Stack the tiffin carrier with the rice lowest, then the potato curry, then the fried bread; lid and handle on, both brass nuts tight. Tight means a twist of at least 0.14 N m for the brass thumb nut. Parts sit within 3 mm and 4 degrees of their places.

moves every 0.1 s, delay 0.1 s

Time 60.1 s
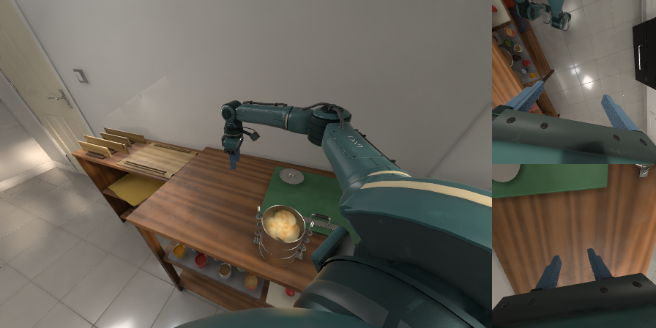C536 R488599388500600500480500402051e550540345 L384556251500600500422500438110e392499176 E462536

R508502503 B500500500
R516505505500501500500
R525507508500502500500
R532509510500502500500
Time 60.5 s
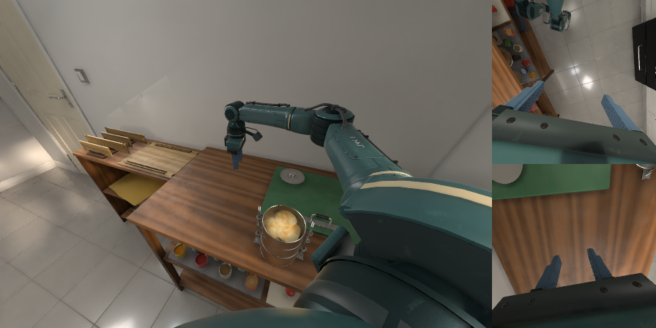C536 R491600389500600500480500402051e552541345 L384556251499600500422499438110e392498176 E462536

R538511512500502500500
R542512514500503500500
R544513514500503500500
R545513514500503500500e520500495
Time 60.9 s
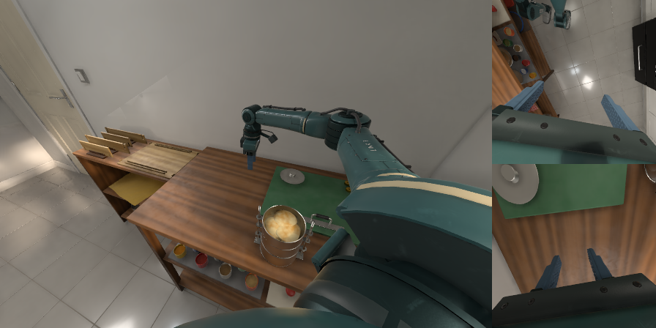C536 R507605394499600500476500403051e562543343 L384556251499600500422499438110e391498176 E462536

R545512514500503499500e517501494
R544512515e515503494
R544513514500502500500
R544513514500503500500
